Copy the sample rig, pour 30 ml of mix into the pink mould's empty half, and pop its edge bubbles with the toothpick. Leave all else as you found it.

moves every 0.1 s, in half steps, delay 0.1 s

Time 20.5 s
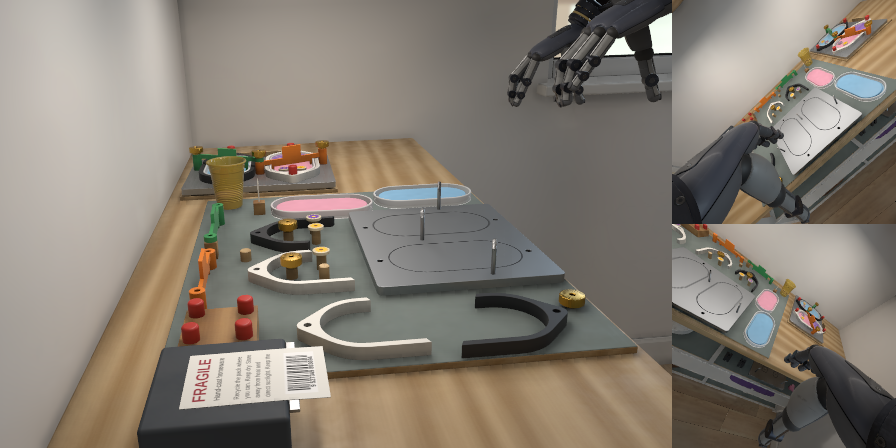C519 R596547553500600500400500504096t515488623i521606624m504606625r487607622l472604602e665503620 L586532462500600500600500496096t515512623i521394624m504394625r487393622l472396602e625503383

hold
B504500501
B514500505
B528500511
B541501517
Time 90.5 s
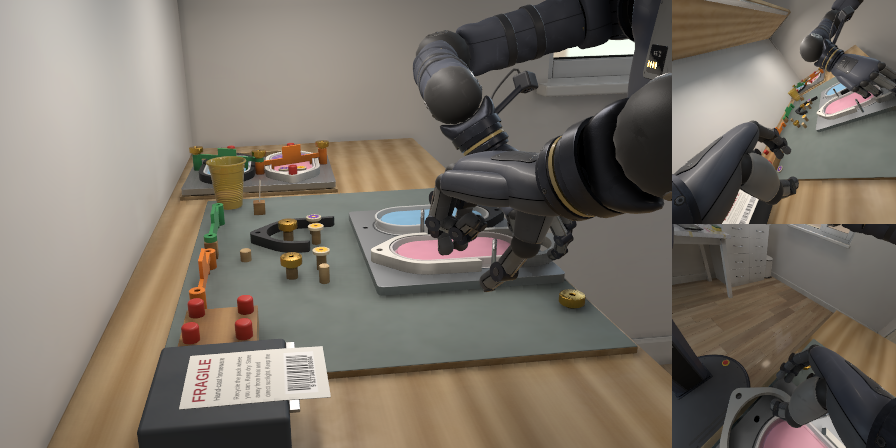C519 R564576448528593523547508412032t514524624i524570625m506572626r490541565l479540559e543526535 L528555381477591533551540424034t515478625i524429625m507428625r490459566l478461559e627519349

R505496503498486504500
R505498503498486507500
R507498508497480508500
R509498511496472511500
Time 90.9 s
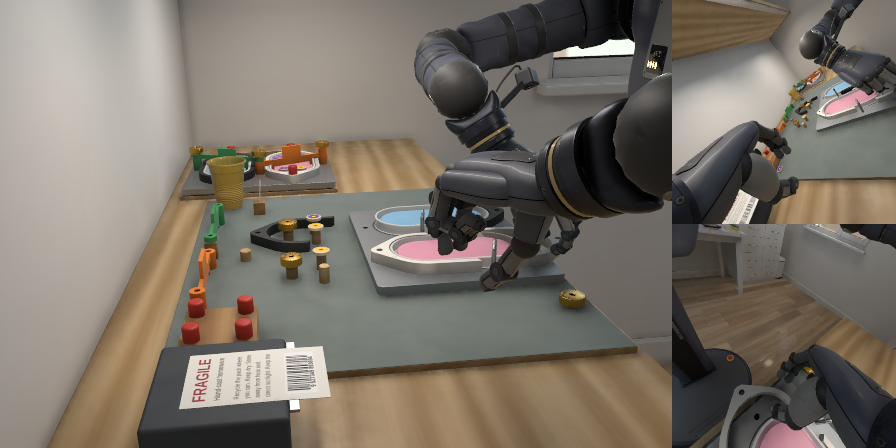C519 R565575448522594524556508417034t514522624i524571625m506572625r490540566l478539560e543525534 L528555381477591533551540424034t515478625i524429625m507428625r490459566l478461559e627519349

R516498515493458517500
R521498521493444522500e498482486
R525498526491436523500e497474484
R525498526491434526500
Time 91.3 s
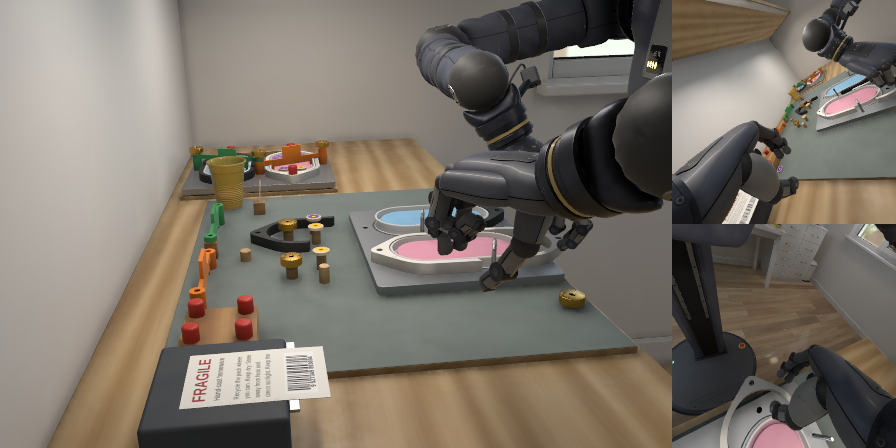C519 R568575452503597524577513437034t514522624i524571625m506572625r490540566l478539560e543523531 L528555381477591533551540424034t515478625i524429625m507428625r490459566l478461559e627519349

R524498527491432526500
R522498526491436523500
R518498521493450519500
R512498516496464514500
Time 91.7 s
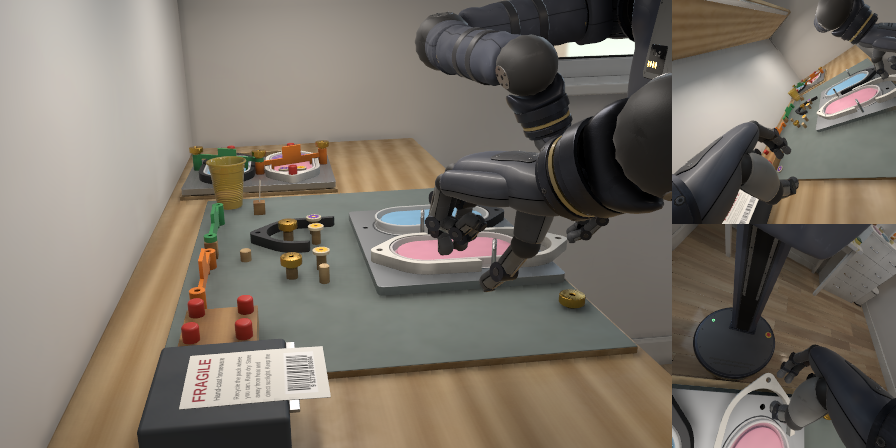C519 R572575457475596511594527479034t514522624i524571625m506572625r490540566l478539560e542518529 L528555381477591534551540424034t515478625i524429625m507428625r490459566l478461559e627519349

R508500512498474510500
R507502508498480507500
R505502506497482505500
R504502507497484505500
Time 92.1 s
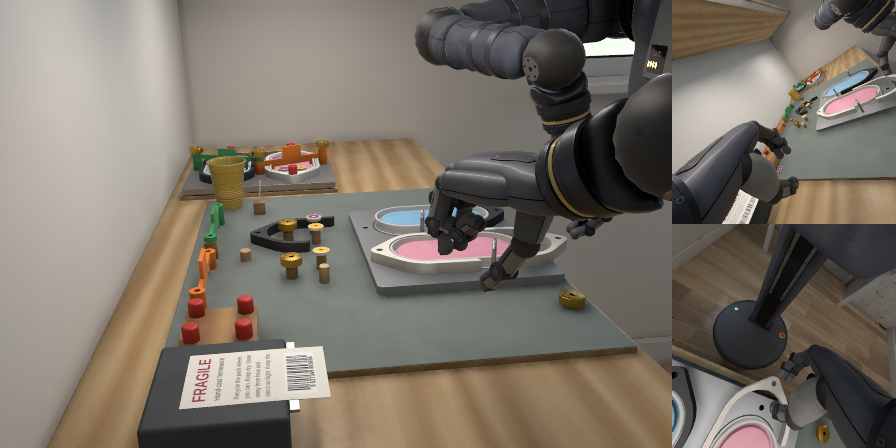C519 R573575459465594502594535499034t514522624i524571625m506572625r490540566l478539560e542516528 L528555381477591534551540424034t515478625i524429625m507428625r490459566l478461559e627519349

R504506507498486507500e498492501
R504512507498488504500e500494497
R501518504500492503500
R496524501
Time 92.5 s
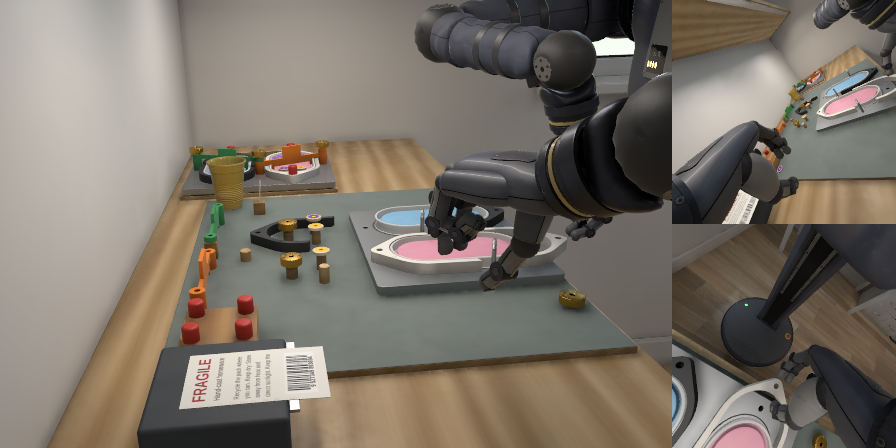C519 R574577460461592496592539510034t514522624i524571625m506572625r490540566l478539560e542515529 L528555381477591534551540424034t515478625i524429625m507428625r490459566l478461559e627519349

R487518498
R480508499
R475502498
R475500498
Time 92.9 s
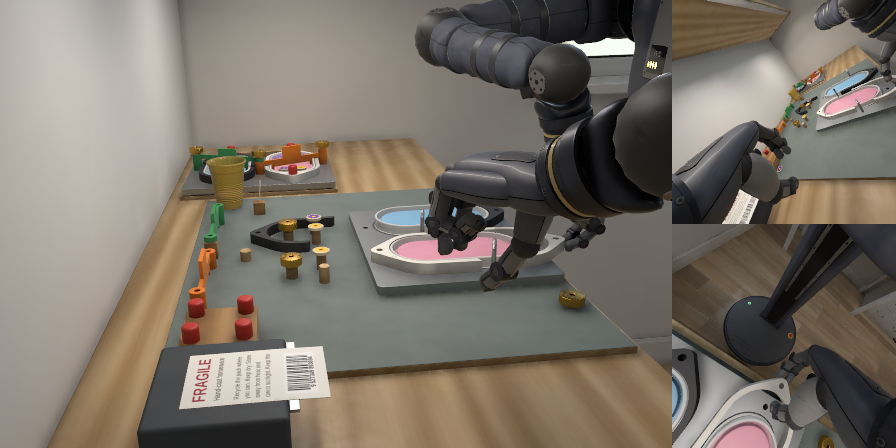C519 R571580460461592496591539510034t514522624i524571625m506572625r490540566l478539560e542517529 L528555381477591533551540424034t515478625i524429625m507428625r490459566l478461559e627519349

R473500497
R473500497
R473498497
R477498498
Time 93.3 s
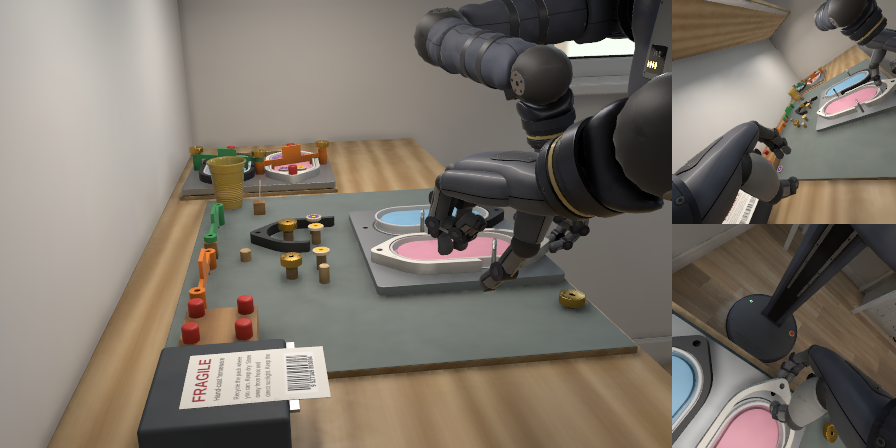C519 R566580459461592496591539510034t514522624i524571625m506572625r490540566l478539560e542517530 L528555381477591533551540424034t515478625i524429625m507428625r490459566l478461559e627519348

R486500499
hold
hold
Ri500497500
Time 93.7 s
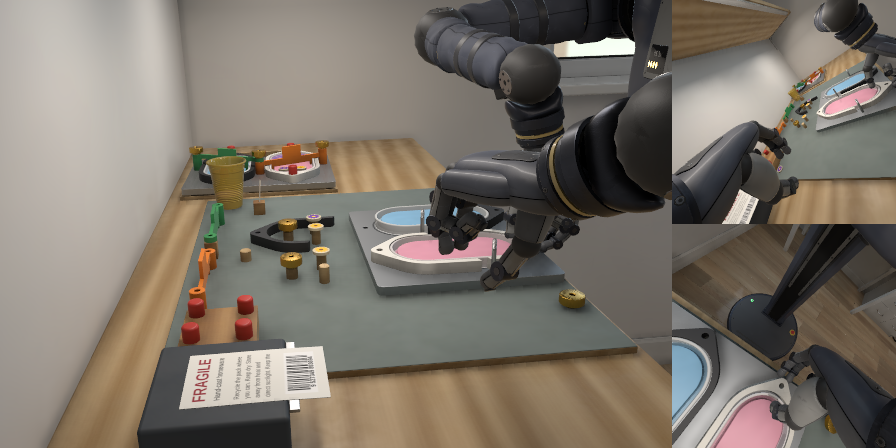C519 R563579459461592496592539510035t514522624i524573626m506572625r490540566l478539560e542517530 L528555381477591533551540424034t515478625i524429625m507428625r490459566l478461559e627519348

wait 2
Ri500496500 Lt500501500i500498501m500501499
R496502501i500496499 Lt500508501i499489502m499510494
Lt500520502i496477502m498524477
Ri500495499 Lt500529499i495471498m499524463
Lt500526497i494477496m499514463
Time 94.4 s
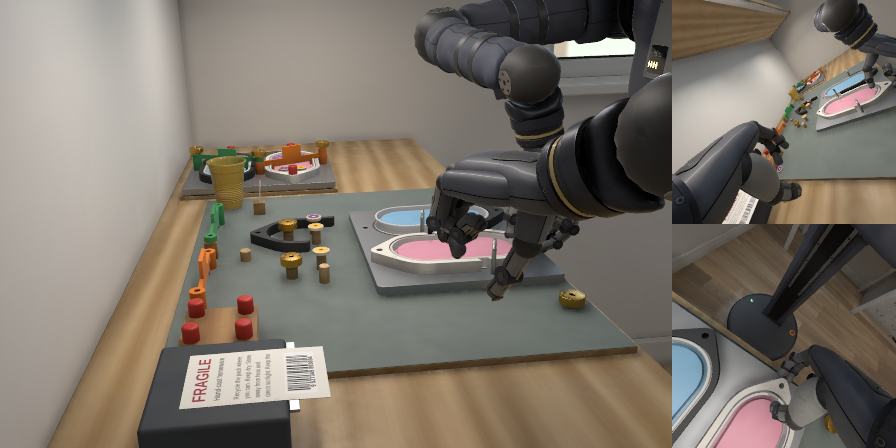C519 R563579459462592496592539510035t514522624i524573626m506572625r490540566l478539560e542517530 L528555381477591534551540424053t515497626i520406627m505452602r490459566l478461559e627519349

Li498488497m500503477
Ri500494499 Li497496498m501501488
Li498500500m501501493
Ri499493499
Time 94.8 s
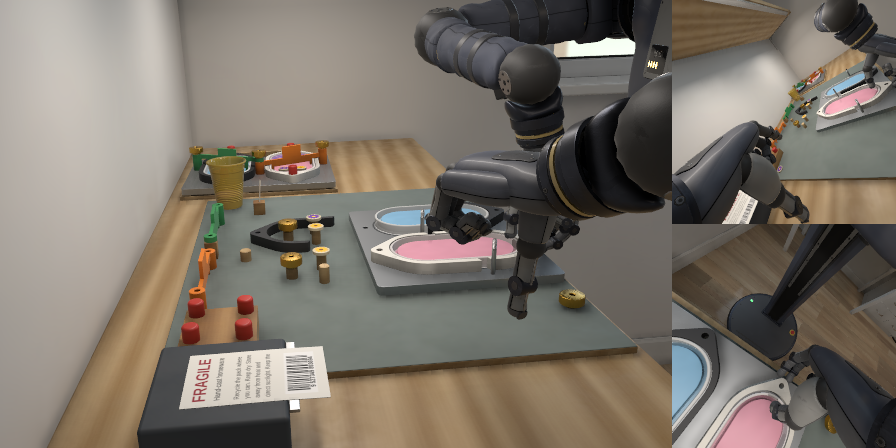C519 R563579459462592496592539510035t514522624i524573626m506572625r490540566l478539560e542517530 L528555381477591534551540424072t515512623i517395624m506455577r490459566l478461559e627519349

R498494501 L497500505t501495502i499512502
R504472502 L491504523499498498500t500489501i499513501
R510452502500502500500i500499500 L482508547497496497500t500489501i499512500
R505442512500506500500i500503501 L474512570495494497500t500489500i500511490
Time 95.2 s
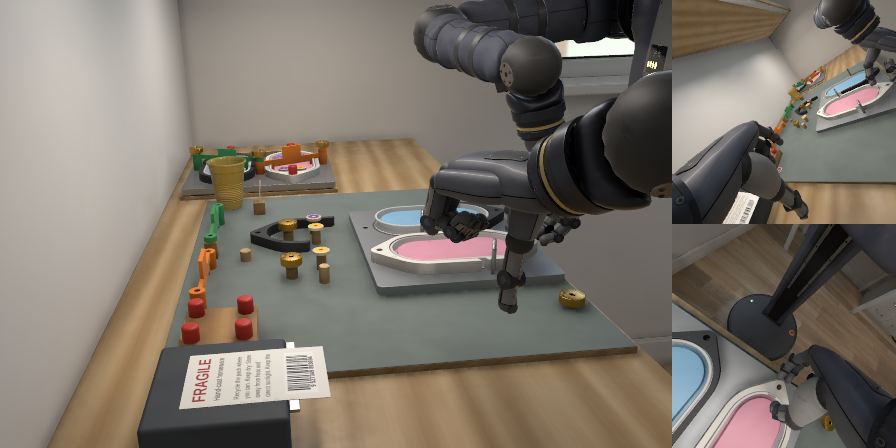C519 R563575459461592496591539510032t514522624i523567625m506572625r490540566l478539560e542515530 L526555385478592533552540425060t515506624i515407625m506456574r490459566l478461559e626519349

R493446522500514500500i501504501 L467514590493492495500i501513483
R479464540500530500500e495474549 L462514599492492494500i501511484e450514512
R469482556500548500500e496482569 L461516602493492492500t500499497i501510492
R459488572500560500500i500501500e500490595 L461516602493492495500t501494493i501503498
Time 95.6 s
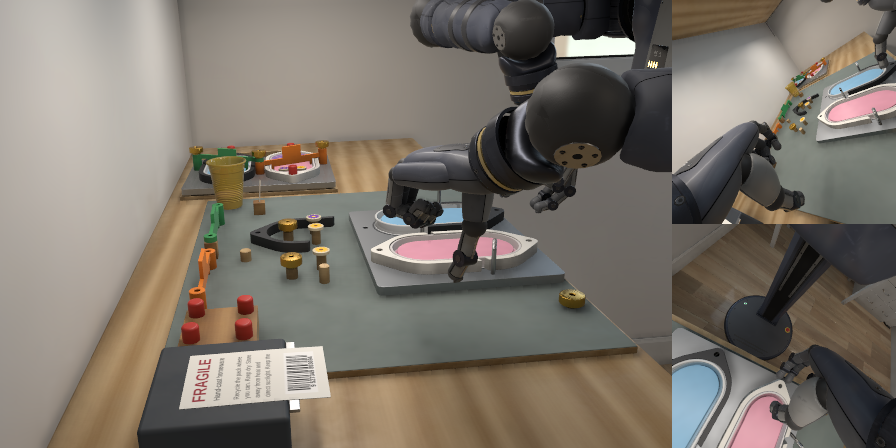C519 R561566466461592503592539495034t514522624i524571626m506572625r490540566l478539560e541510536 L519559403480594527558533426042t515497624i516423608m506456574r490459566l478461559e618523351

R453490583500568500500e506490608 L463516601493492495500t501488485i501505500
R450492588500572500500 L463516601492492494500t500489484
R448490587500572500500 L462514599493492492500t500491489i500503500
R448488587500570500500 L462514599495492494500t501492496
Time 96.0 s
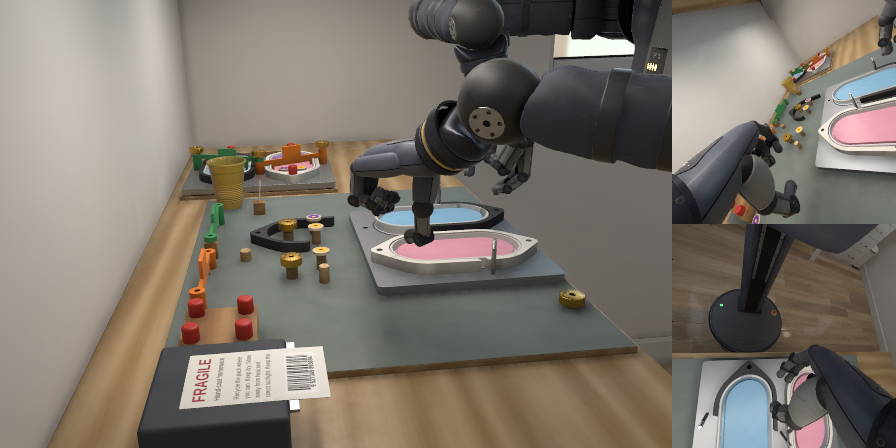C519 R551564484467592521577539450034t514522624i524571626m506572625r490540566l478539560e542508558 L511562425484596521563526427027t516484609i517429608m506456574r490459566l478461559e604527356

R450490588500570500500 L462518599492492494500t500499500i500503499r500500499
R450490588500570500500e543490595 L462516599492492494500t500503500i500501500
R448490587500570500500e546490587 L462516599493492495500t500500499i500501500
R450490588496570501500e553492583 L463516598493492495500t501495498i501504499m500500499r500500499l501500499
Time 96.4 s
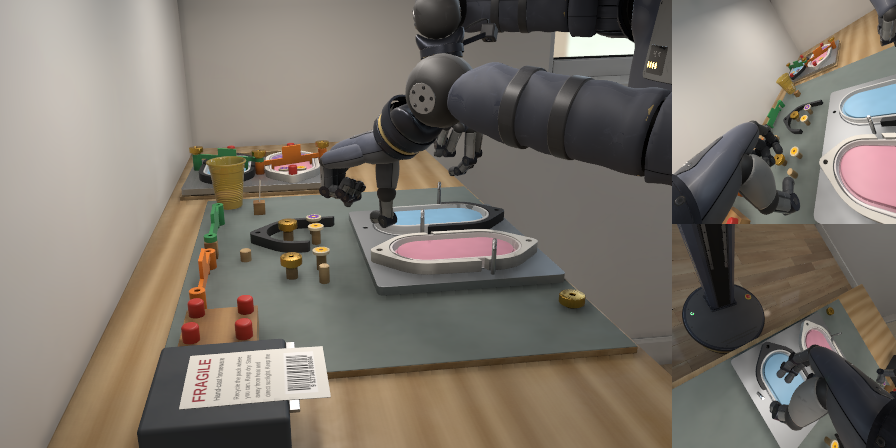C519 R541561504482592534542539418034t514522624i524571626m506572625r490540566l478539560e550506580 L503566447488598515569519430024t516482607i517430608m506456574r490459566l478461559e586530368

R450490588490570504500e562498584 L464518600492492494500t501495499i500499500m500501500r500501500l501500500
R449490591487568506500e573500588 L463516601492492494500t500499500m500500501r500500501
R451490593484568509500e578504581 L463516601493492495500t500500501m500500501r500500501l500500501
R452488592482568510500e580502571 L463516598493492495500
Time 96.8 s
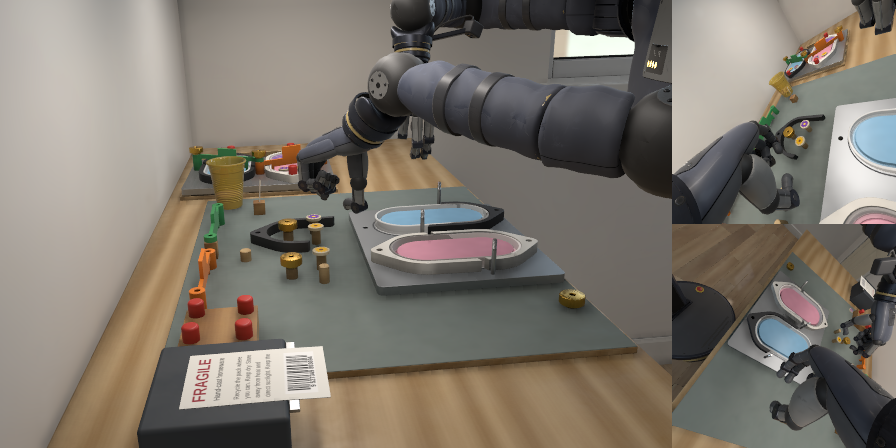C519 R530560523498595532493532405034t514522624i524571626m506572625r490540566l478539560e564505599 L495570468492599509573512433019t517477606i517430608m506456574r490460566l479461559e571531385

R452488589482566510500 L465514594493492495500t500499500
R452490589482566510500 L470514581493494495500
R454490590482568510500 L476516563495494497500
R454488590484568512500 L483522541
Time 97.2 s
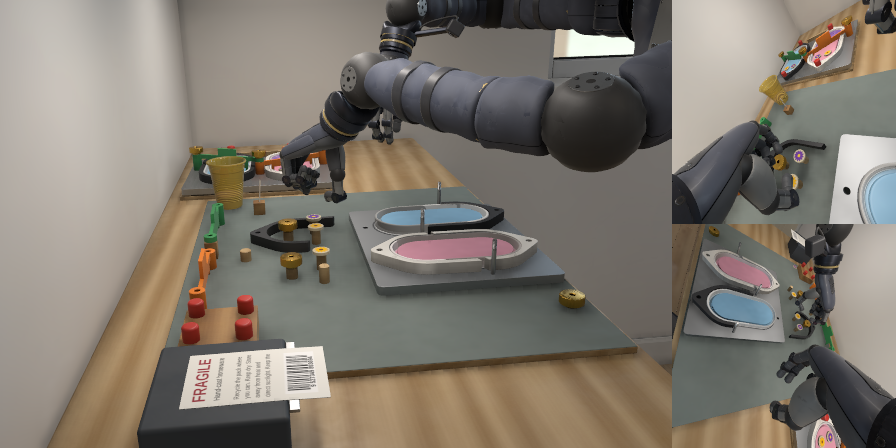C519 R520557543504598518445517418034t514522624i524571626m506572625r490540566l478539560e581506612 L488573487496600504577505436019t517477607i517429608m506456574r490460566l479461560e560531406

R454488587484566512500 L491524523500498500500
R456490583484562509500 L497516508
R462492572485554507500 L498506501
R477496549491538505500
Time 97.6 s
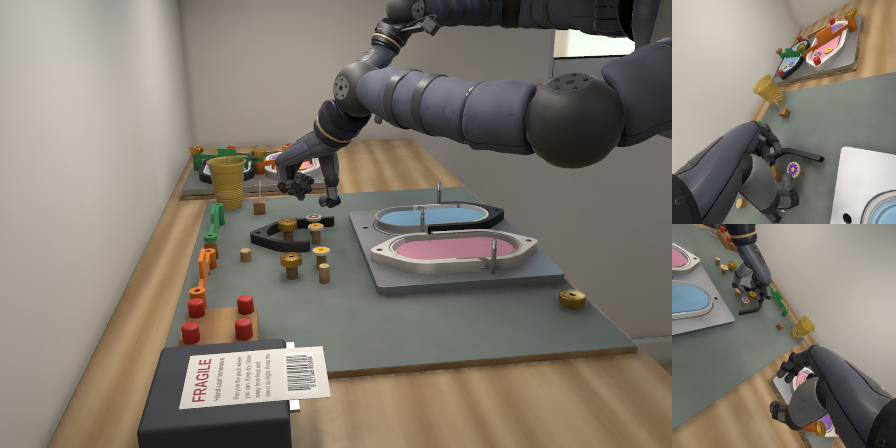C519 R510555561502600503412503452034t514522624i524571626m506572625r490540566l478539560e593507619 L486577492497600503578505438019t517477606i517429608m506456574r490460566l479461560e559532414

R488498526495520504500
R495498510
hold
hold
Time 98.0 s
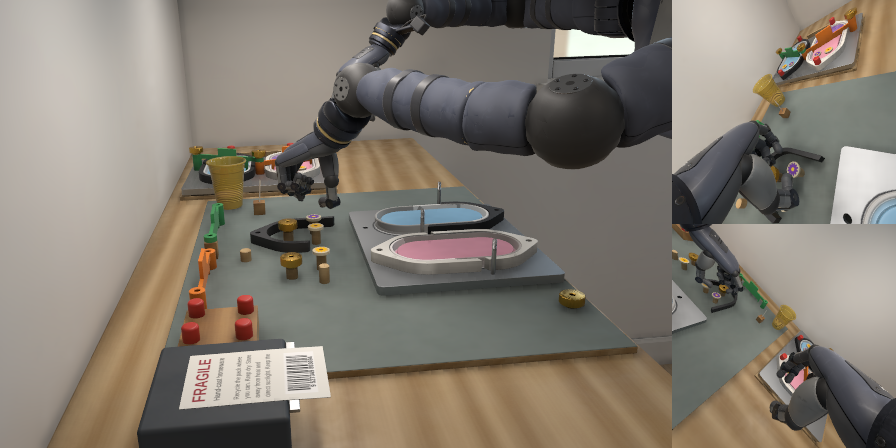C519 R508555566500600500407500464034t514522624i524571626m506572625r490540566l478539560e597507620 L486577491496600503578505438019t517477606i517429608m506456574r490460566l479461560e559532414

hold
L502514499
L502528499
L502534499
L502528499
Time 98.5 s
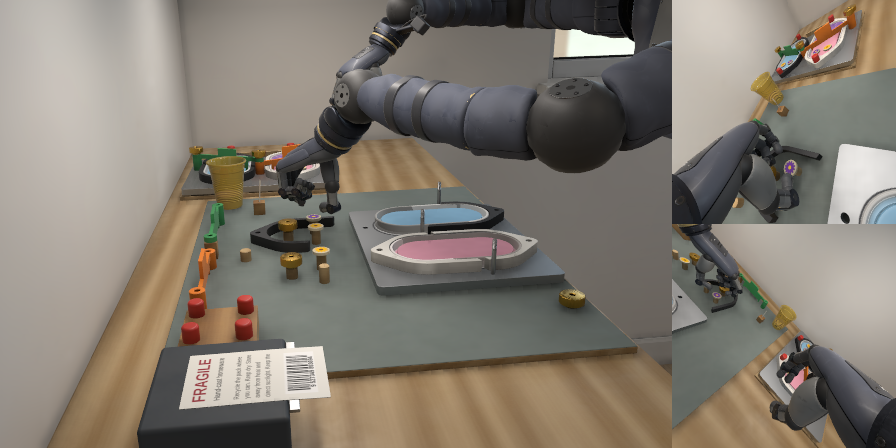C519 R508555566500600500407500464034t514522624i524571626m506572625r490540566l478539560e597507620 L486580491496600503578505438019t517477606i517429608m506456574r490460566l479461560e559533414

L502516499
hold
L500500500
Lt500496500i500504500
Lt500495500i500505500
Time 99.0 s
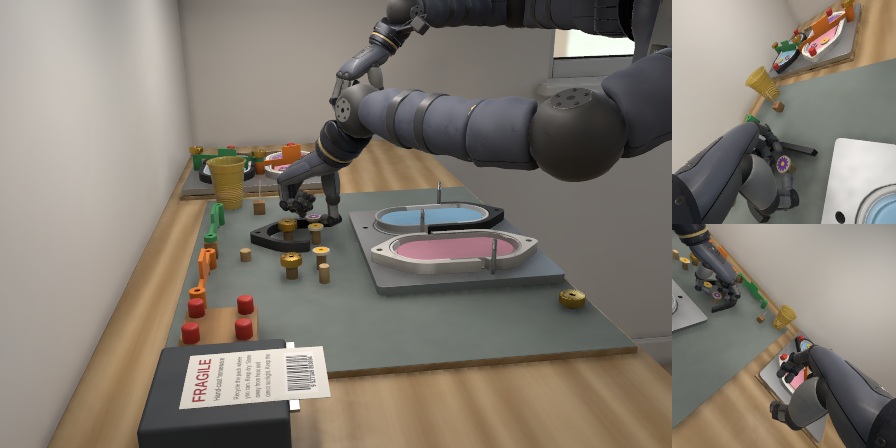C519 R508555566500600500407500464034t514522624i524571626m506572625r490540566l478539560e597507620 L487584491496600503578505438019t517477606i517429608m506456574r490460566l479461560e560535414

Li501505500
Lt501498500i501505500
Lt501499500i501505500
Lt500498500i500505500
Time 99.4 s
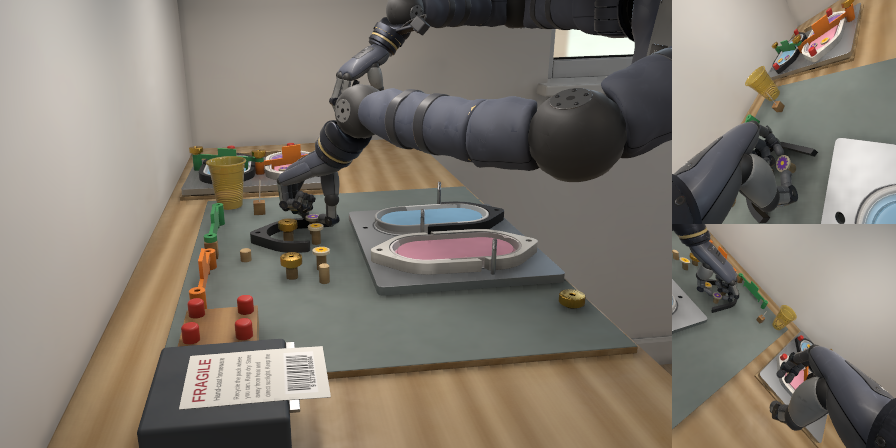C519 R508555566500600500407500464034t514522624i524571626m506572625r490540566l478539560e597507620 L487584491496600503578505438011t517472607i518435608m506456574r490460566l479461560e560535414

Lt500500499i500501499m500500499r500500499
Lt500499498i500501498m500500497r500500497l500500498
Ll501500497
Lt500496499i500504499m500500497r500500497
